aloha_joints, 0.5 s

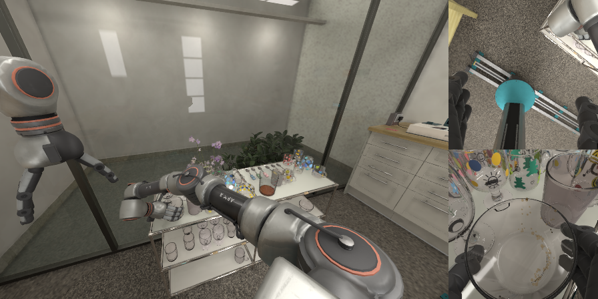R joints 83 11 -116 41 -119 89 30, 711 -329 734, 12 -76 -64, -99 -15 0, 95, tips 0 -58 145, 23 53 147, 0 54 146, -23 53 146. L joints 116 2 -94 56 -67 102 -34, 557 -43 1118, 0 0 -100, 0 -100 0, 126, tips 0 76 145, 23 -74 147, 0 -74 147, -23 -74 147. Torso joints 593. Base. Camera 111 -69 1356, 60 -68 -42, -75 -66 0
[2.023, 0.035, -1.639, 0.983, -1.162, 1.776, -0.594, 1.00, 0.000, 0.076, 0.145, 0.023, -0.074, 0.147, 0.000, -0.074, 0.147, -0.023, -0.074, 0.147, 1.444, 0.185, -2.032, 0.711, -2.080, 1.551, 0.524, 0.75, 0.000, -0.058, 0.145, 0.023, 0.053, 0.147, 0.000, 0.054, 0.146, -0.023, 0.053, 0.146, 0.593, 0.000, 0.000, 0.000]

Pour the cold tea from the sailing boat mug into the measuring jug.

[2.023, 0.035, -1.639, 0.983, -1.162, 1.776, -0.594, 1.00, 0.000, 0.076, 0.145, 0.023, -0.074, 0.147, 0.000, -0.074, 0.147, -0.023, -0.074, 0.147, 1.443, 0.185, -2.033, 0.711, -2.080, 1.550, 0.525, 0.81, 0.000, -0.063, 0.145, 0.023, 0.057, 0.147, 0.000, 0.058, 0.147, -0.023, 0.057, 0.147, 0.593, 0.000, 0.000, 0.000]
